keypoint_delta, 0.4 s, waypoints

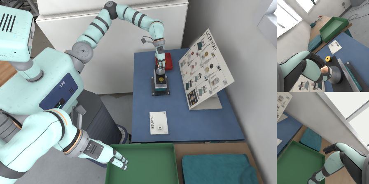R -134 450 83, 0 100 0, 91 0 -41, 81, tips 13 -10 103, 18 89 104, 3 90 105. L 59 600 597, 0 100 0, -24 0 97, 21, tips 13 -22 104, 18 -55 105, 3 -56 105. Base. Camera 801, -9 82 57, 99 11 0

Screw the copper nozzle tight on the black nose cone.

R500500500 L500500501523501483478501517t500488496i500509497m501505498 B500500500
